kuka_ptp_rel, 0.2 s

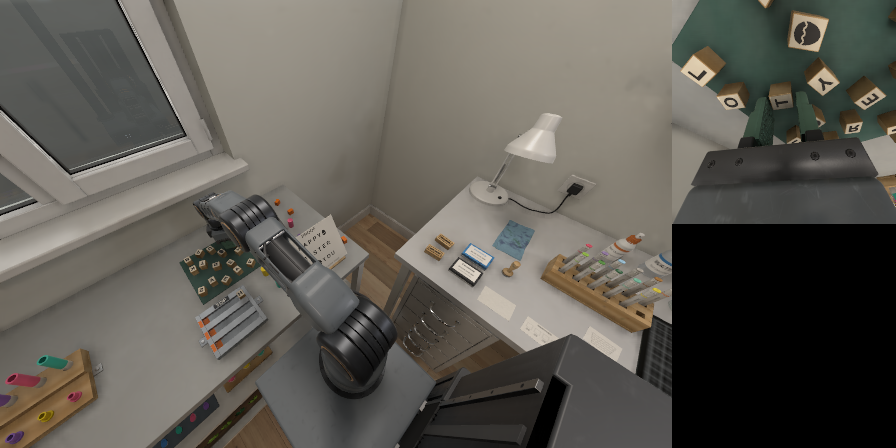R joints -4 66 56 0 58 119, 664 44 36, 0 0 -100, -90 43 0, 30. Torso joints 477. Base. Camera -3 113 742, 48 -45 -75, -69 -73 0

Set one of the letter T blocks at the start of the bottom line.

PTP_REL {A1 0.00, A2 0.70, A3 -0.37, A4 0.00, A5 -0.28, A6 0.00}
GRIP(19.1)
